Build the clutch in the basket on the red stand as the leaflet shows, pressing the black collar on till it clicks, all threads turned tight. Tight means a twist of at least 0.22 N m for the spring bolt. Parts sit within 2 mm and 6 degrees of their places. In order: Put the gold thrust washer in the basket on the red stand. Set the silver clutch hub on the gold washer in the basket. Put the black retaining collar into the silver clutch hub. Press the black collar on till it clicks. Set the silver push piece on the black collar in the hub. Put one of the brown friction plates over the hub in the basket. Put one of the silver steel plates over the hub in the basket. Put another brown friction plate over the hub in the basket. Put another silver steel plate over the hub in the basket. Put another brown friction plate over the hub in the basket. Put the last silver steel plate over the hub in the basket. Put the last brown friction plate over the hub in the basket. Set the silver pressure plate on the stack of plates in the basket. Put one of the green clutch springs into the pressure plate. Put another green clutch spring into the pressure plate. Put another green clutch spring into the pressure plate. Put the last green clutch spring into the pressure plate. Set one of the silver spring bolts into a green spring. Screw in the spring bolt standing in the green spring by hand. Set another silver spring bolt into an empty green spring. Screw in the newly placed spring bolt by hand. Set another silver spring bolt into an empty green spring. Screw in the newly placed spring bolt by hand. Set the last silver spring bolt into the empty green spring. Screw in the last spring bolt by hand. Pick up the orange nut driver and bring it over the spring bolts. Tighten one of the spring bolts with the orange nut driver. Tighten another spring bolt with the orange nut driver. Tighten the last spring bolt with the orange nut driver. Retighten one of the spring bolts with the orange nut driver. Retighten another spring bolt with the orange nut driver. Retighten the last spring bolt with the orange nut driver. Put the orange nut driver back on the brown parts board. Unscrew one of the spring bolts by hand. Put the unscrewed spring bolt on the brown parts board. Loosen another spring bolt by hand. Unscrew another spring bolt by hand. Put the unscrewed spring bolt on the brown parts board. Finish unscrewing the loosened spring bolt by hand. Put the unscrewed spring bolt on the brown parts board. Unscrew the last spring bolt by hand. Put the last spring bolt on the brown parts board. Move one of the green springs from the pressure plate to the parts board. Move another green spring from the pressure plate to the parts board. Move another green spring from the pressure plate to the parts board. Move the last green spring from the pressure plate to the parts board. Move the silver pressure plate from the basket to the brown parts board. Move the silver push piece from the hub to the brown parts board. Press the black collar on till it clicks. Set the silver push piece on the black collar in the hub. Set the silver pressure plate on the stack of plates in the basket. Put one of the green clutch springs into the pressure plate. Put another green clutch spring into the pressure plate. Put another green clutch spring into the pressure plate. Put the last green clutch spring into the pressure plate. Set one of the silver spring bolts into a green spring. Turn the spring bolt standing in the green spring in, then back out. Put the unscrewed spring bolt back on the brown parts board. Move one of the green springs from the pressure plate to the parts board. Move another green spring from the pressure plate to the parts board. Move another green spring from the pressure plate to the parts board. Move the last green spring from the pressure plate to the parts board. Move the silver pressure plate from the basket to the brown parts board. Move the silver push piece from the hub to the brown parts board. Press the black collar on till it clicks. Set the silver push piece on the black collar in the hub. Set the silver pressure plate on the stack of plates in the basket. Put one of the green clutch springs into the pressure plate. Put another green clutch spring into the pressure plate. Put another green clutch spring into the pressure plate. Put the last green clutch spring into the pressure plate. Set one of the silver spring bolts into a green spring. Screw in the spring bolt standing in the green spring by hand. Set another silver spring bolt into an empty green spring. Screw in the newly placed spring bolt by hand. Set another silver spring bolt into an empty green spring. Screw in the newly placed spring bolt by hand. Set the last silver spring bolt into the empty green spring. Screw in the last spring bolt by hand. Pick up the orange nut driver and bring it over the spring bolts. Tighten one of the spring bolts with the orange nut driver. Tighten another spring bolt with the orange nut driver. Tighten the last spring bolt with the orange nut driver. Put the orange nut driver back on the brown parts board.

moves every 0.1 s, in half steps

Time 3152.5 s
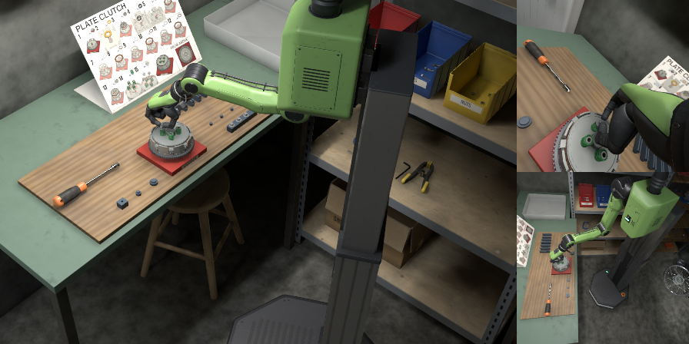C543 R445832657500600500408500539000t517535607i518556608m507544569r490542562e539789634

Rt498507496i502492496
Rt498508496
Rt498508497i503492496
Rt498509497
Ri501491496
hold
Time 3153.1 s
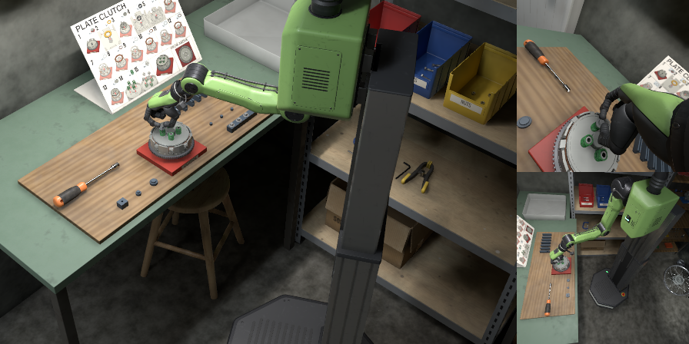C543 R445832657500600500408500539000t513536607i523555608m507544569r490542562e539789634

Rt498501499i502498499
Rt496499499i503501499
Rt495498499i503503499
Rt498498500
Rt503497500i498504500
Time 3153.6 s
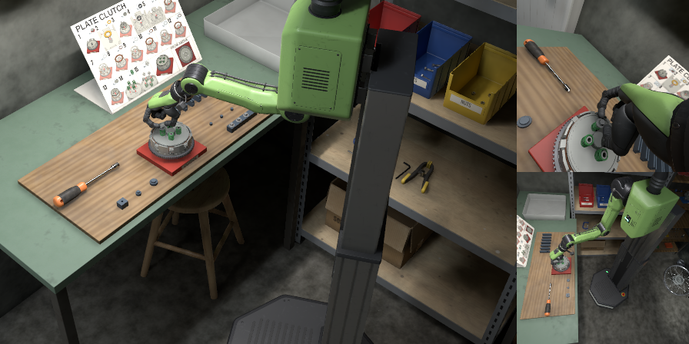C543 R445833657500600500408500539000t508535606i527556607m507544569r490542562e539789634

Rt508497500i494504501
Rt509497500i491503501
Rt507500500i494501500
Rt503503499i497496499
Rt501507498i500492497
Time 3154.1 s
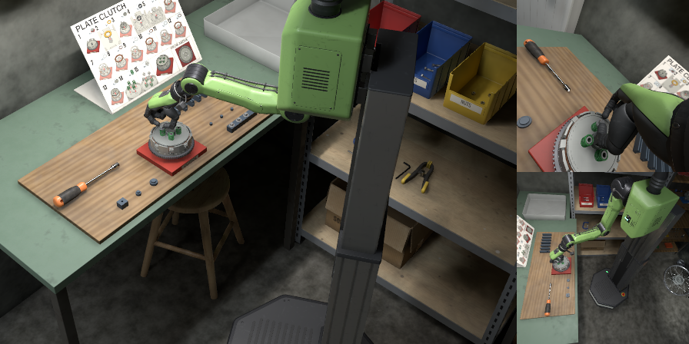C543 R445832657500600500408500539003t518533606i518559608m507544569r490542562e539789634

Rt500508497i501490497
Rt499507498
hold
Rt498507497i502493496
Rt498508497i502492496
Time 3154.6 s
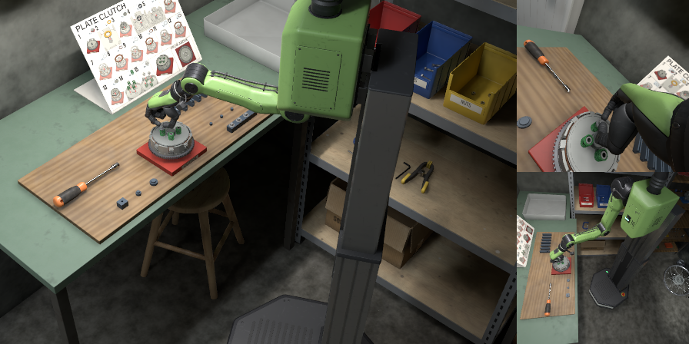C543 R445832657500600500408500539000t517535607i519556608m507544569r490542562e539789634

Ri503492496
Rt498508496
Rt498509496i501492496
Ri499492496
Ri499492496
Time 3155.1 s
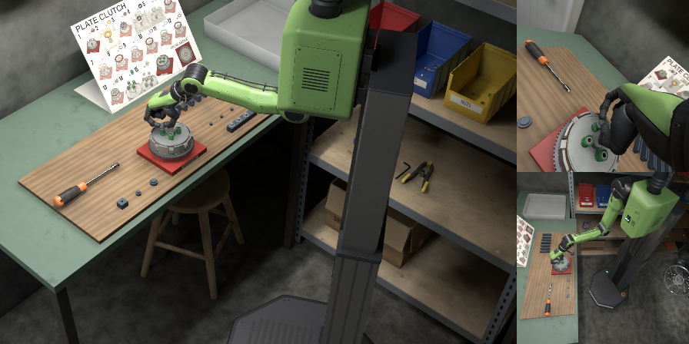C543 R445832656500600500408500539000t512536607i523554608m507544569r490542562e539789634

Rt497501499i503499499
Rt495499500i504502500
Rt496498500i503503500
Rt500497500i500504500
Rt506497500i495504500
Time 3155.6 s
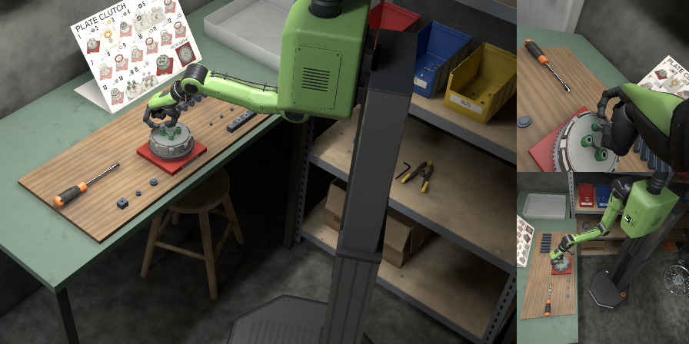C543 R445833657500600500408500539001t509534606i527557608m507544569r490542562e539789634

Rt509497500i491504500
Rt509498500i493502500
Rt505501499i496498499
Rt502505498i500493498
Rt500508497i501490497
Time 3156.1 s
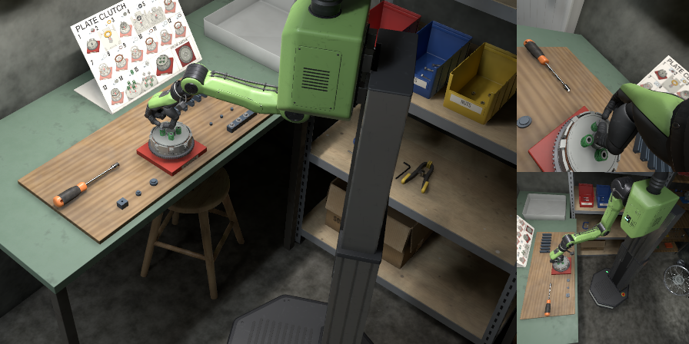C543 R445832657500600500408500539001t519534606i519556607m507544569r490542562e539789634

Rt498507498
hold
Ri502493497
Rt499508497
Rt498508497
Ri502492496
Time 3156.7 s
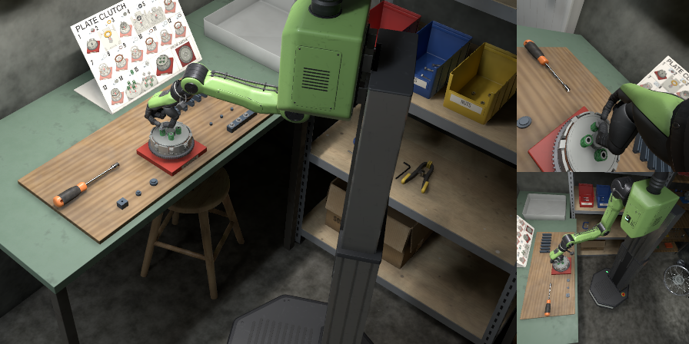C543 R445832657500600500408500539000t516535607i520556608m507544569r490542562e539789634

Rt498509496
Ri501491496
hold
Rt497502500i501499500
Rt495499500i502502500
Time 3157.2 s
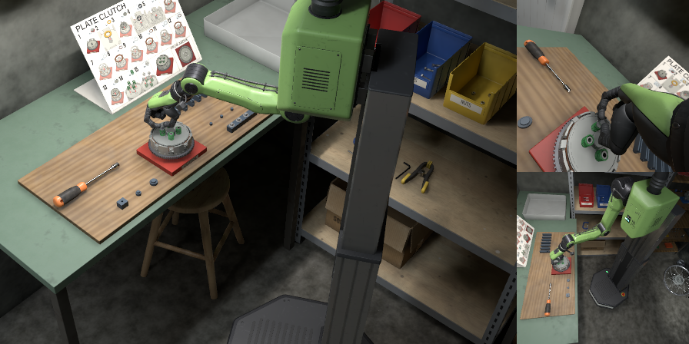C543 R445832656500600500408500539000t512536607i526552608m507544569r490542562e539789634

Rt495498499i502504500
Rt499497500i501504500
Rt504497500i497505500
Rt508497500i493504500
Rt509498500i492503500
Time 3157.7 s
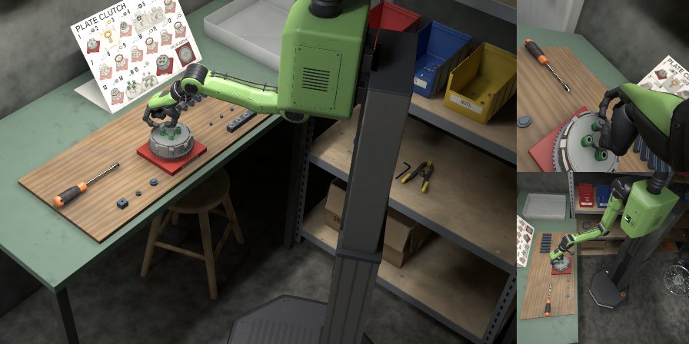C543 R445833657500600500408500539003t512533606i524559608m507544569r490542562e539789634

Rt506500499i494499499
Rt503504499i498495499
Rt501507498i501491498
Rt500508498i501491498
Rt499507498i501493497
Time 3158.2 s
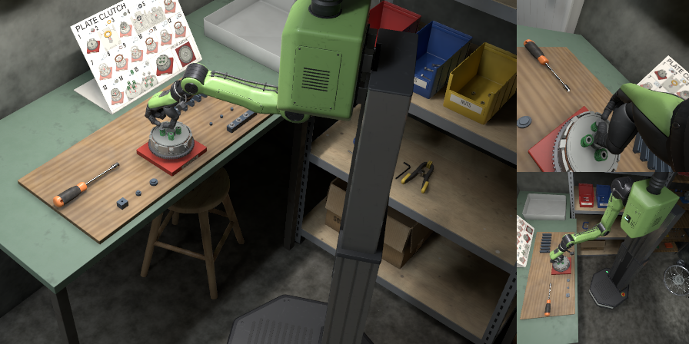C543 R445832657500600500408500539001t518534606i519556608m507544569r490542562e539789634

hold
Rt498507497i502493496
Rt498508496
Rt497508496i502492496
Ri502492496
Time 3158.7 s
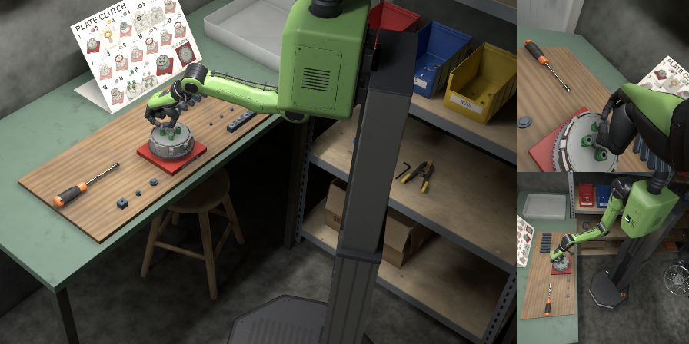C543 R445832657500600500408500539000t515535607i520556608m507544569r490542562e539789634

Rt498509497i502491496
hold
hold
Rt497500500i502500500
Rt495498500i502503500
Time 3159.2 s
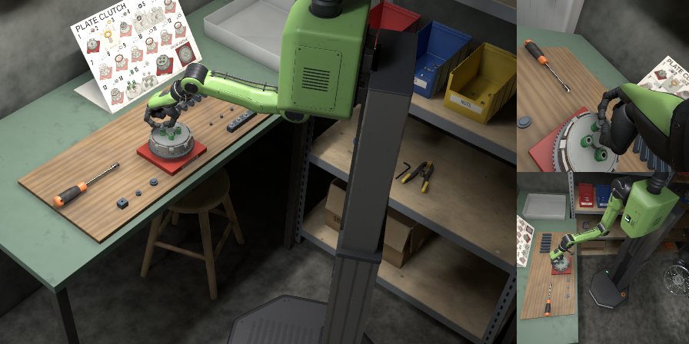C543 R445832657500600500408500539000t511537607i525553608m507544569r490542562e539789634

Rt497498499
Rt501497499i499505500
Rt507497500i495505500
Rt509497500i492504500
Rt508499500i493501500
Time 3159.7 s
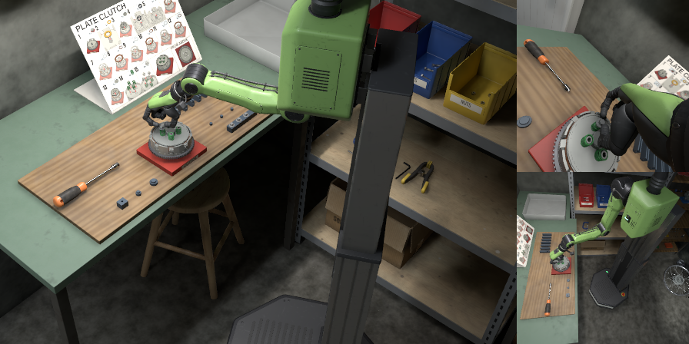C543 R445833657500600500408500539004t514533606i522560608m507544569r490542562e539789634

Rt504502499i497497499
Rt502505499i500492498
Rt500508498i501490497
Rt499507498
hold
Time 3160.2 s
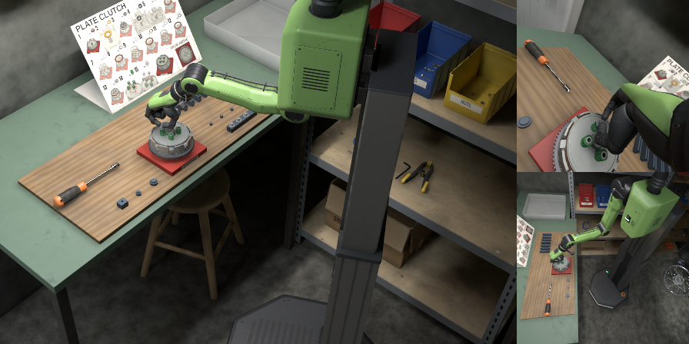C543 R445832657500600500408500539000t518535607i519556608m507544569r490542562e539789634

Rt499507497i502493497
Rt498507496i502492496
Rt497508496
Ri502492496
Rt498509497
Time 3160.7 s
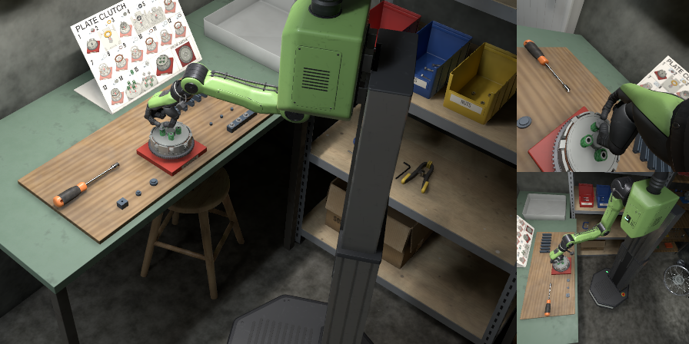C543 R445832657500600500408500539000t515535607i522555608m507544569r490542562e539789634

Ri502491496
Rt499509497
Rt497501500i502499500
Rt495498500i501503500
Ri502504500
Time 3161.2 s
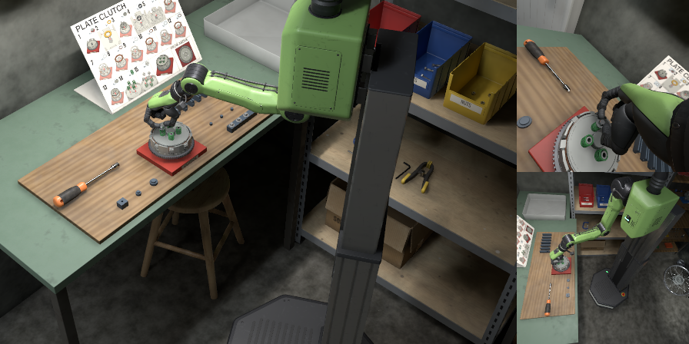C543 R445832657500600500408500539000t509536607i526554608m507544569r490542562e539789634

Rt500497499i500504500
Rt505497499i496504500
Rt509497500i492504500
Rt509498500i492503500
Rt506501500i496499500
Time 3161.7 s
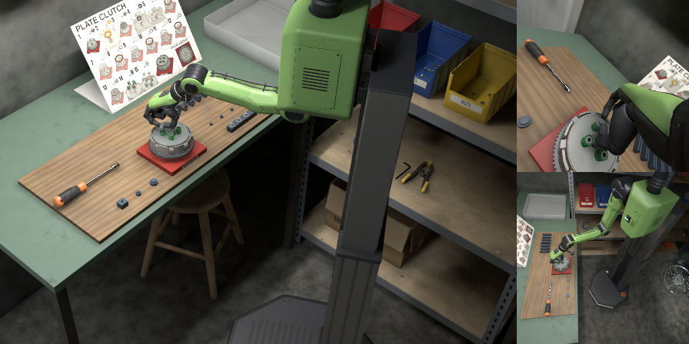C543 R445832657500600500408500539005t517532606i519560608m507544569r490542562e539789634

Rt502504499i499494499
Rt501508498i501490497
Rt499508498i501491497
hold
Rt499507497
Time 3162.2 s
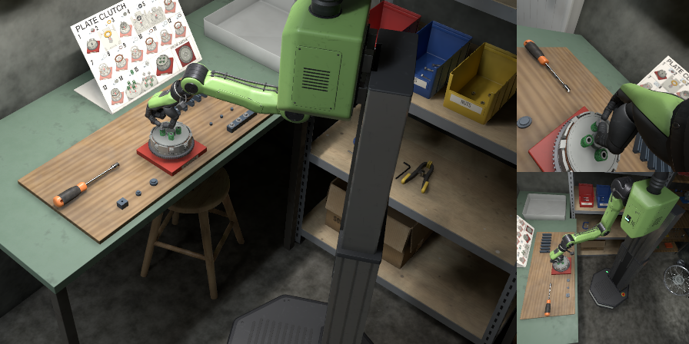C543 R445832657500600500408500539000t518535607i518556608m507544569r490542562e539789634

Rt498507496i502492496
Rt498508496
Rt498508497i503492496
Rt498509497
Ri501492496
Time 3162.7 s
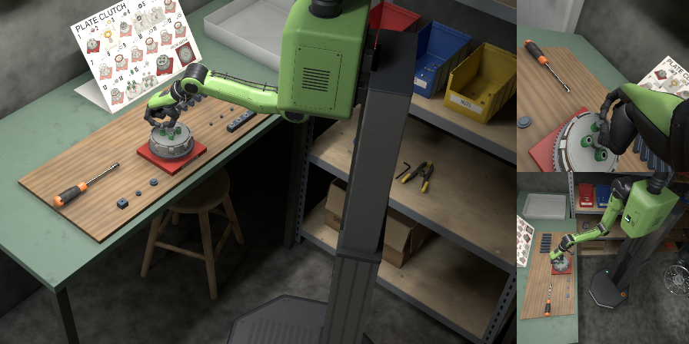C543 R445832657500600500408500539000t513536607i523555608m507544569r490542562e539789634

Rt500509497i500492496
Rt497501500i502498500
Rt496499499i503500499
Rt495498500i502503500
Rt498497500i502504500
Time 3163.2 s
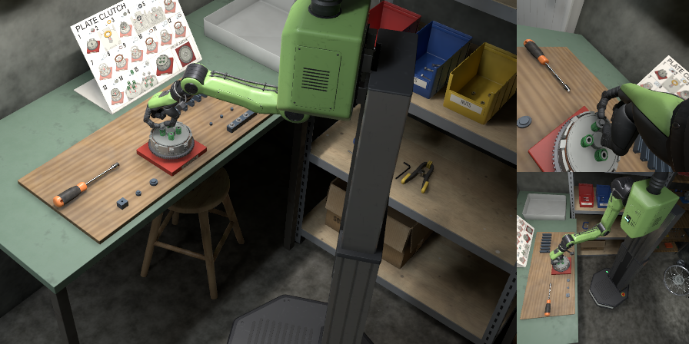C543 R445833657500600500408500539000t508536606i527555608m507544569r490542562e539789634

Rt503497500i498505500
Rt508497500i494504500
Rt509498500i491503500
Ri494500500
Rt503503499i497496499
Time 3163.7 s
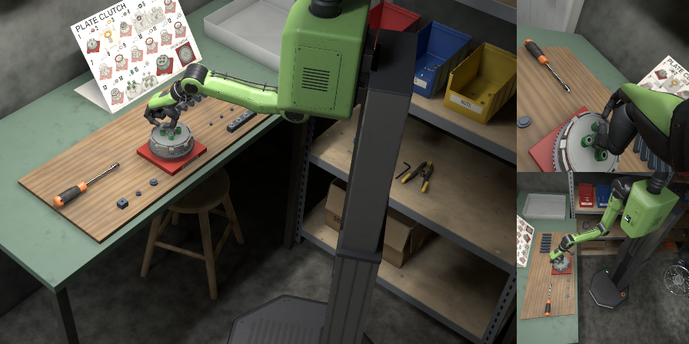C543 R445832657500600500408500539004t518532606i519559608m507544569r490542562e539789634

Rt501506498i500492498
Rt501509497i501491497
Rt499507498
Ri501493497
Ri502492497
Rt498507496
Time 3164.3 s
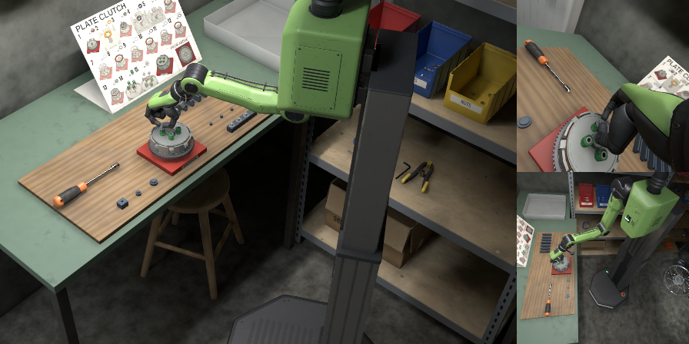C543 R445832657500600500408500539000t517535607i519556609m507544569r490542562e539789634

Rt498508496i503492496
Rt498509496
Rt498509497i501492496
Rt499509497i499492496
hold
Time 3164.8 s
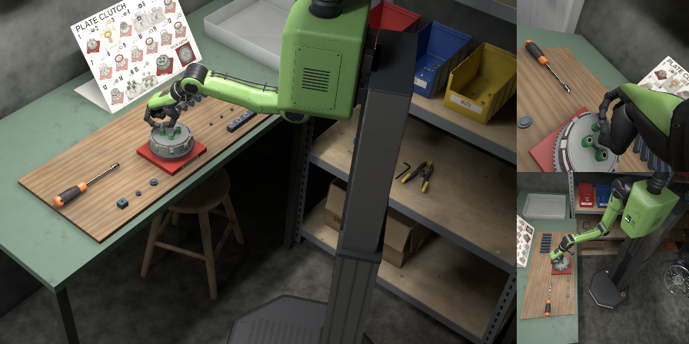C543 R445832656500600500408500539000t513536607i524554609m507544569r490542562e539789634

Rt496501499i502499499
Rt494499499i503502499
hold
Rt500497500i500504500
Rt506497500i495505500
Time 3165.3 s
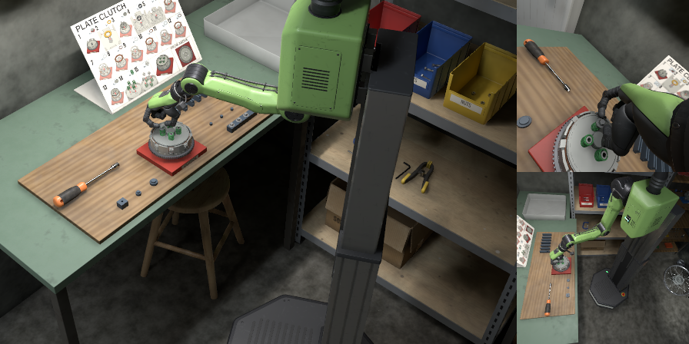C543 R445833657500600500408500539001t509535606i526557608m507544569r490542562e539789634

Rt509497500i492504500
Rt509498500i493502500
Rt505501499i496498499
Rt502505499i500493499
Rt500508498i501490498
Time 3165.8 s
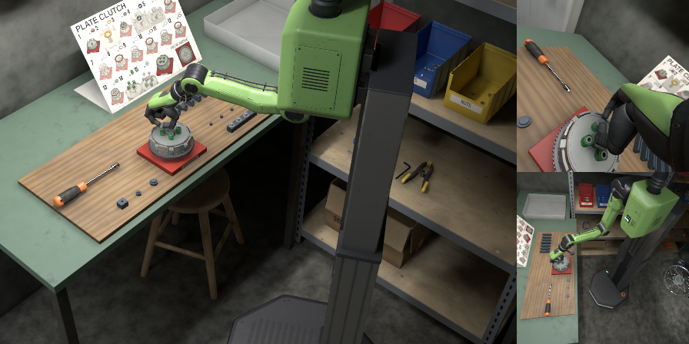C543 R445832657500600500408500539001t518534606i519556607m507544569r490542562e539789634

Rt499507498i501491498
hold
Rt499507497i502493496
Rt498508497
hold
Rt498509496i502492496
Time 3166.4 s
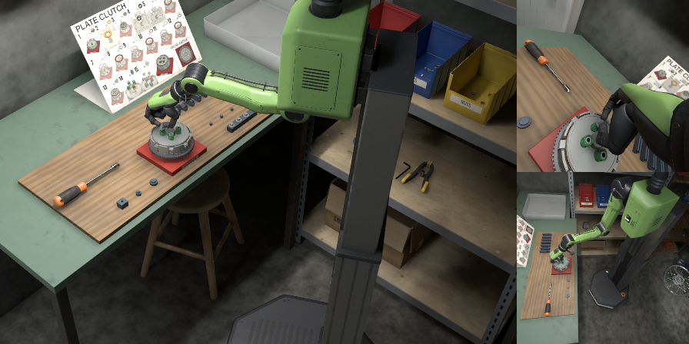C543 R445832657500600500408500539000t516535607i520556608m507544569r490542562e539789634

Rt498509496
hold
Rt500509496i500492496
Rt498502500i502498500
Rt496499500i503501500
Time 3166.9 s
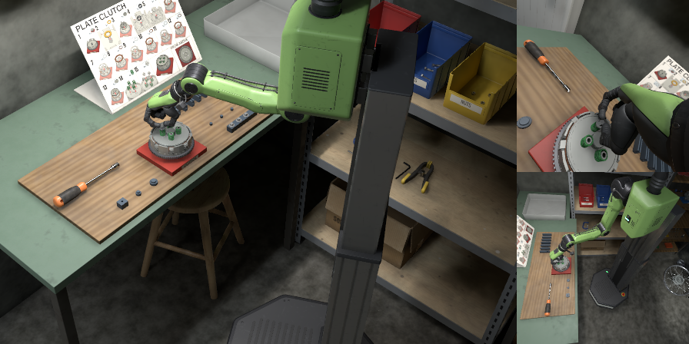C543 R445832657500600500408500539000t511537607i525553608m507544569r490542562e539789634

Rt496498500i502503500
Rt499497500i501504500
Rt504497500i497505500
Rt508497499i493504500
Rt509498499i492503500
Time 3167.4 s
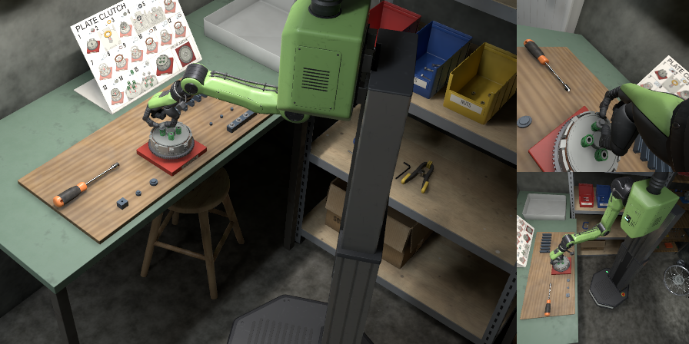C543 R445833657500600500408500539003t512533606i523559608m507544569r490542562e539789634

Rt507500499i495499499
Rt503503499i498495498
Rt501507499i501491498
Rt500508498i501491498
Rt499507498
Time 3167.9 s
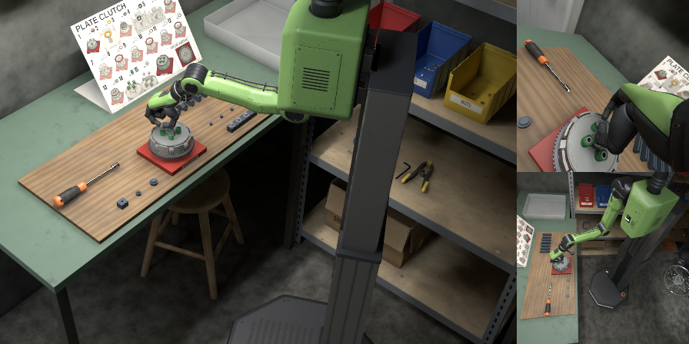C543 R445832657500600500408500539001t518534606i519556608m507544569r490542562e539789634

hold
Rt498507497i502493496
Rt498507497i502492496
Rt498508496
Rt498508496i502492496
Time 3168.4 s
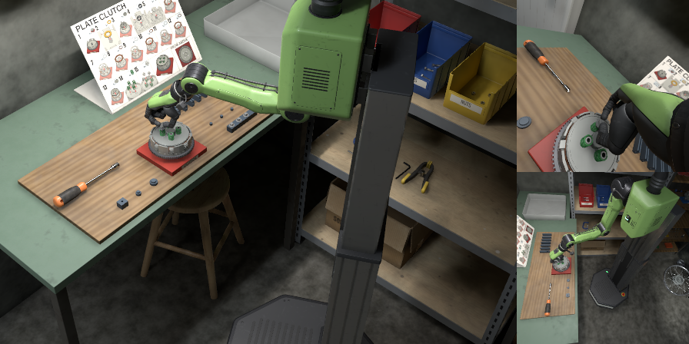C543 R445832657500600500408500539000t516535607i520556608m507544569r490542562e539789634

Rt498509496
Ri501492496
hold
Rt497499500i502500500
Rt496498500i504503500
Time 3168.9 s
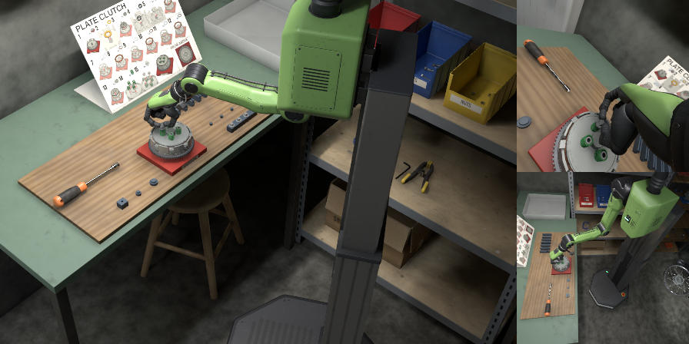C543 R445832657500600500408500539000t511536606i524554608m507544569r490542562e539789634

Rt497498500i503503500
Rt501497500i499504500
Rt506498500i495503500
Rt508498500i492503500
Rt507499499i494501499
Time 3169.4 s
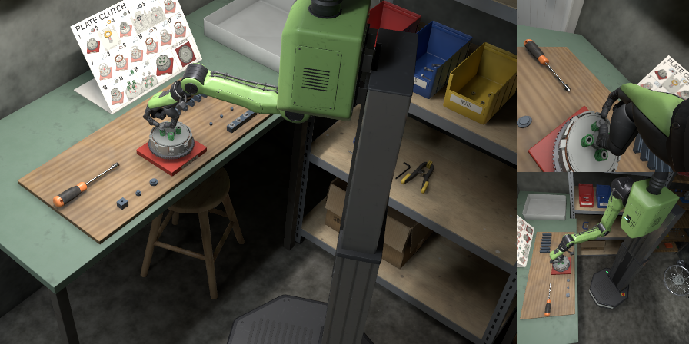C543 R445833657500600500408500539004t516533606i520560608m507544569r490542562e539789634

Rt504502499i497497499
Rt501505498i500492498
Rt501508498i502490498
Rt499507498i501492498
Ri501493497
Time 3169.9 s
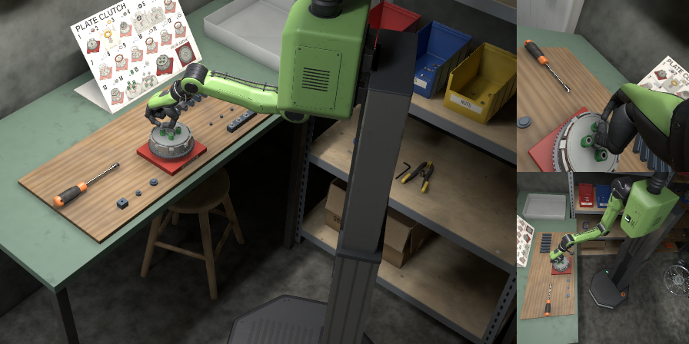C543 R445832657500600500408500539000t518534607i519555608m507544569r490542562e539789634

hold
hold
Rt499507497i502493496
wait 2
Rt499507496
hold
Rt499500499i501500499
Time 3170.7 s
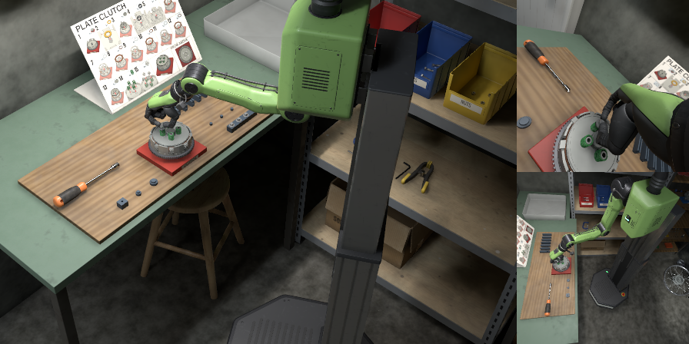C543 R445832657500600500408500539000t516535607i520555608m507544569r490542562e539789634

Rt499499499i502503499
Rt499498500i502504500
Rt500498500i500504500
Rt502498500i498502500
Rt503499500i497501500
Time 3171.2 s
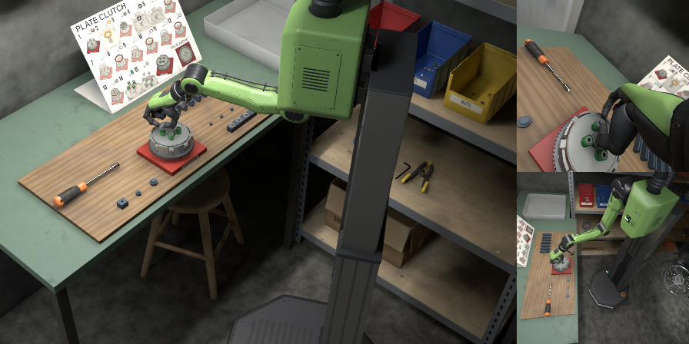C543 R445833657500600500408500539004t516532606i520560608m507544569r490542562e539789634

Rt503499500i497501500
Rt502501500i499498500
Rt500504499i500494499
Rt500508498i501490498
Rt498508498i501491497
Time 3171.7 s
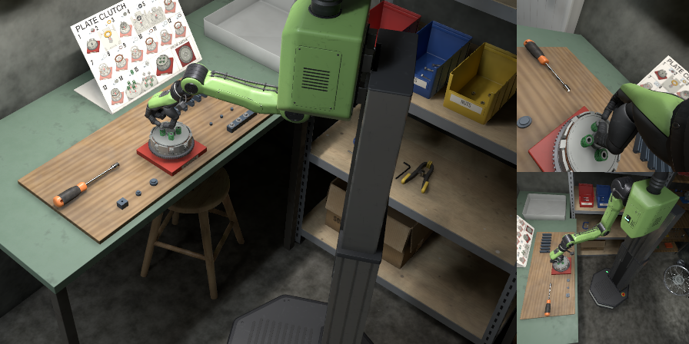C543 R445832657500600500408500539001t518534606i519556608m507544569r490542562e539789634

Rt499507498
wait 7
Rt501507497
Rt500503498i501497498
Rt500499499i501502499
Rt500497499i501504499
hold
Ri500503501
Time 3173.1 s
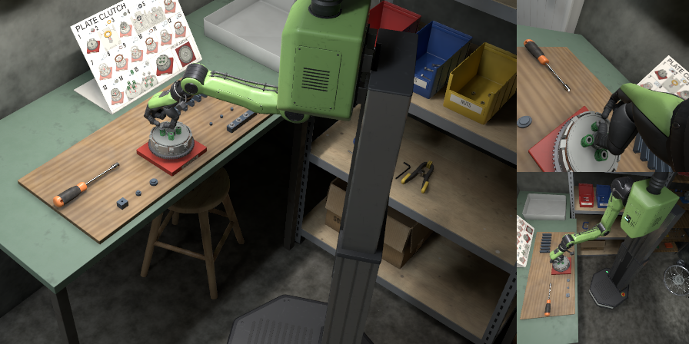C543 R445833657500600500408500539004t517533606i520559607m507544569r490542562e539789634

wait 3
Ri499501500m500500503r500499503
Rt500499501i498502500m500500505r500499504
Rt501500501i499501500r500499504
Rt500501501
Rt500501500
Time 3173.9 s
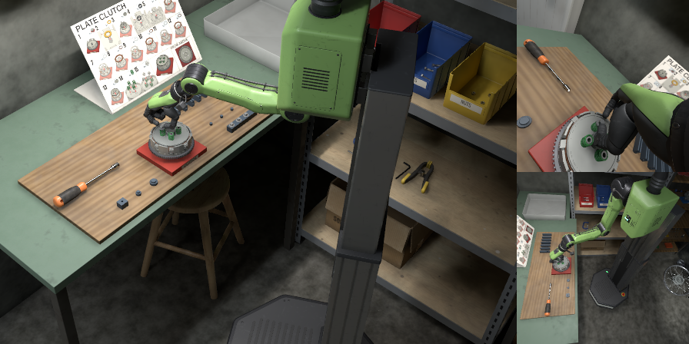C543 R445832657500600500408500539006t518532607i518562608m507544574r490541566e539789634

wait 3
Rt500504500i500495500
hold
Ri500495500
Rt500498500i501494500
Ri500499499
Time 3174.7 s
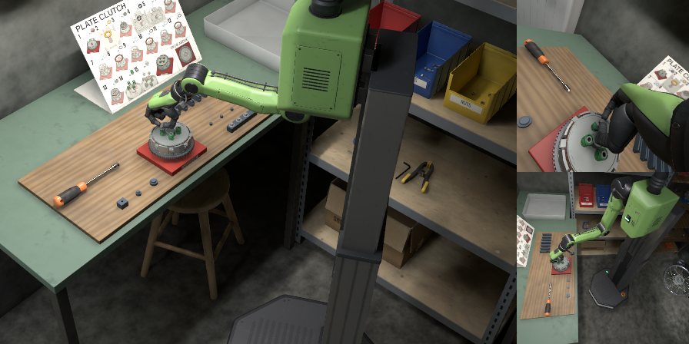C543 R445832657500600500408500539001t517534607i518557609m507544574r490541566e540789634

Rt501501498i501498498m500500499r500500499
Rt501504497i501498497m500500497r500500497
Rt500502499i500498499
Rm500500497r500500497
Rt500501500m500500497r500500497
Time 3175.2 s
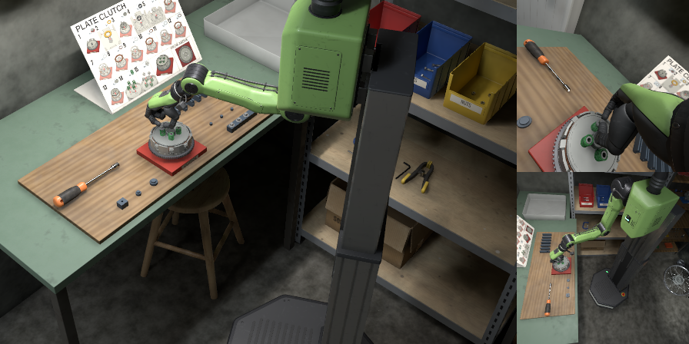C543 R445832657500600500408500539001t517534606i519556607m507544571r490541563e539789634

Rm500500497
Rr500501498
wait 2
R500500500
R500498500
R500496500
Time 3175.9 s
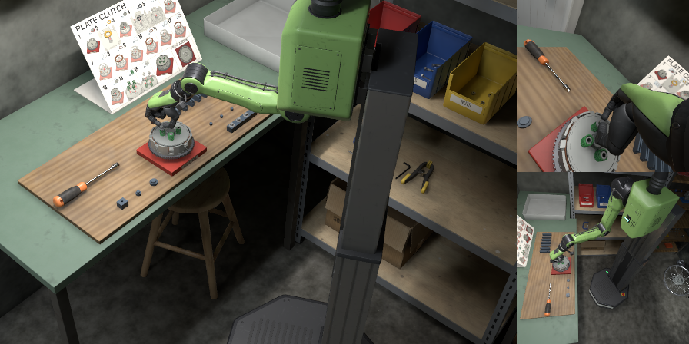C543 R445832657500600500408500539001t517534606i519556608m507544568r490542560e539789634

R500496500
Rt500502499i500497499
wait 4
Rt500501499i500499499
Rt500500499i500500499
Rt500498500i500502500
Rt500497501i500503500
Rt500496500i499506500m500500501r500500501
Rt500499500i499505500m500500502r500499503
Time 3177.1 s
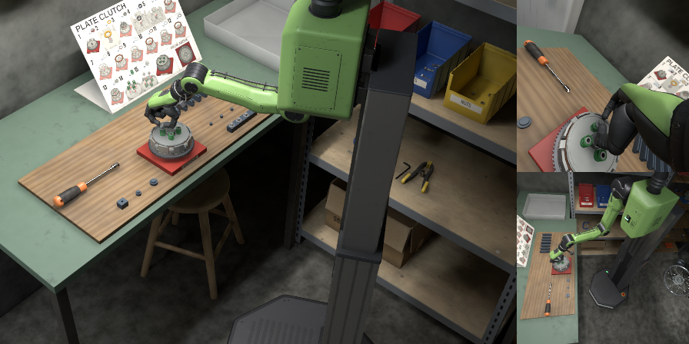C543 R445832657500600500408500539005t517531607i518559608m507544568r490542560e539789635

Rm500500504r500499504
Rm500500502r500499504
Rm500500502
Rm499500502
hold
Rm500500502
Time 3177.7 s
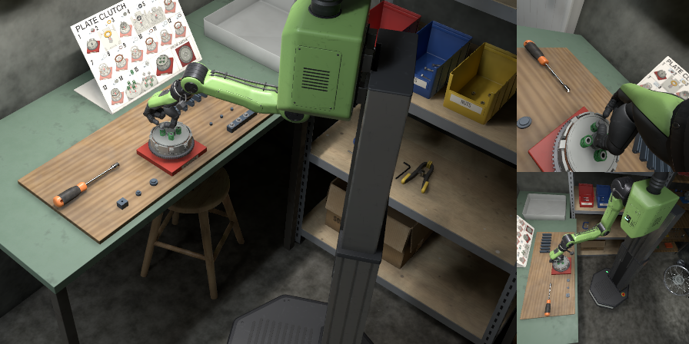C543 R445832657500600500408500539006t517531606i518562608m506544574r490540565e539789635

Rr500500501
Rm500500501
R500504500
R500504500498502500500
hold
hold
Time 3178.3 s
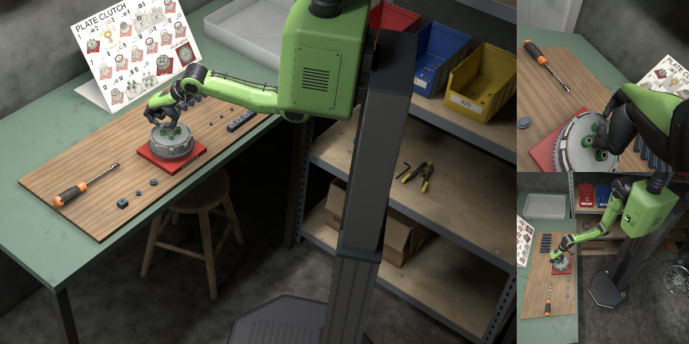C543 R445832657500600500408500540006t517531606i518562608m506543574r490540566e539789635

Rt500504500i500496500
Rt500505500i500495500
Ri501495500
Rt500498500i501495500
Ri500495500
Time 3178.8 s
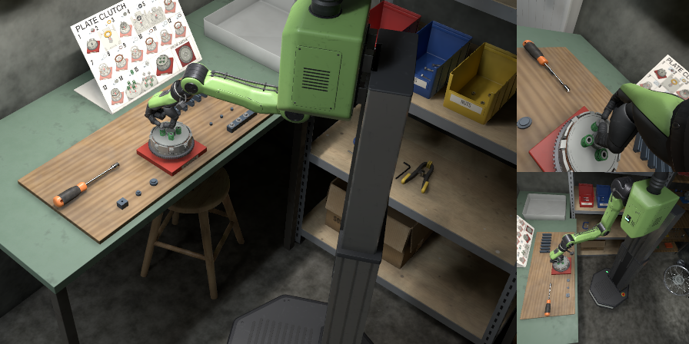C543 R445832657500600500408500540001t517534607i519556608m506543574r490540566e539789635

Ri500497500
Rt500502499i500498498r500500499
Rt501504498i501497497m500500497r500500497
hold
Rt501504498i501496498m500500497r500500497
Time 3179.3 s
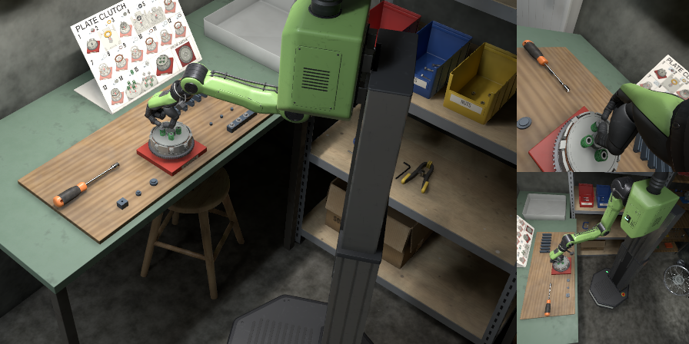C543 R445832657500600500408500540000t518534606i519555608m506544571r490540564e539789635

Ri501495498m500500497r500500497
Rt500504498m500500497
Rm500500497r500500497
hold
Rm500500497r500501497
